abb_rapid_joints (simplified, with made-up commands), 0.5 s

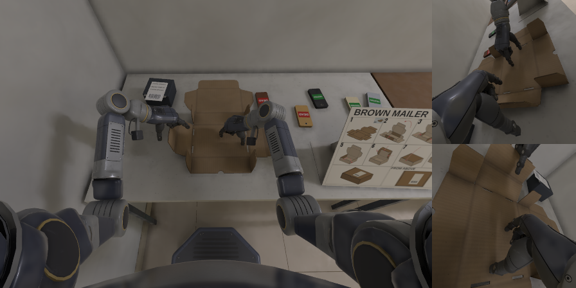R joints -1 25 -5 70 34 -76 -62, 520 -66 16, 1 0 -100, 41 91 0, 55, tips 15 -1 125, 15 94 125, 6 43 74, -10 40 66, -21 39 59. L joints 29 26 -25 84 50 -90 -62, 499 159 96, 4 -8 -100, -41 91 -9, 69, tips 16 10 124, 15 -103 124, 6 -43 73, -10 -41 64, -22 -40 56. Torso joints 617. Base. Head 0 59. Camera 98 1 683, 51 0 -86, 0 -100 0
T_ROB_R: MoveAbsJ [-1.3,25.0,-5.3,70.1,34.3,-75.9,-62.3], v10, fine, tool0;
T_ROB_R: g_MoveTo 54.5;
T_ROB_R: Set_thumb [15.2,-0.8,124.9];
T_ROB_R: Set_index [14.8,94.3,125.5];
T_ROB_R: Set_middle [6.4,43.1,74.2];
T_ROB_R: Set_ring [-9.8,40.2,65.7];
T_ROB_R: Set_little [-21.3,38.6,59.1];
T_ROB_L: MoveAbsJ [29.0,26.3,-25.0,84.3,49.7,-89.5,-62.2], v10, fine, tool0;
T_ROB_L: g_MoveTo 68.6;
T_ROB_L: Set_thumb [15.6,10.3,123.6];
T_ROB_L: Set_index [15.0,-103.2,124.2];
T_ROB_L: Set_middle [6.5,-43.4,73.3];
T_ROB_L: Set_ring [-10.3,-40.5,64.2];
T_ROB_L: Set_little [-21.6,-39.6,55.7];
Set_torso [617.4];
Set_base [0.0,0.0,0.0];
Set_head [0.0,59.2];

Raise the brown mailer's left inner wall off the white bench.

T_ROB_R: MoveAbsJ [-1.1,23.8,-4.9,68.7,35.6,-74.6,-64.2], v30, fine, tool0;
T_ROB_R: g_MoveTo 39.5;
T_ROB_R: Set_thumb [19.2,4.2,124.9];
T_ROB_R: Set_index [16.9,92.4,126.5];
T_ROB_R: Set_middle [6.4,43.1,74.3];
T_ROB_R: Set_ring [-9.9,40.0,65.3];
T_ROB_R: Set_little [-20.8,38.7,58.6];
T_ROB_L: MoveAbsJ [28.8,27.0,-24.9,85.1,49.9,-90.5,-61.0], v10, fine, tool0;
T_ROB_L: g_MoveTo 51.2;
T_ROB_L: Set_thumb [15.1,-5.2,124.9];
T_ROB_L: Set_index [15.0,-94.4,125.8];
T_ROB_L: Set_middle [6.5,-43.5,73.9];
T_ROB_L: Set_ring [-10.3,-40.6,65.5];
T_ROB_L: Set_little [-20.9,-39.4,59.2];
Set_torso [616.5];
Set_base [0.0,-0.1,0.0];
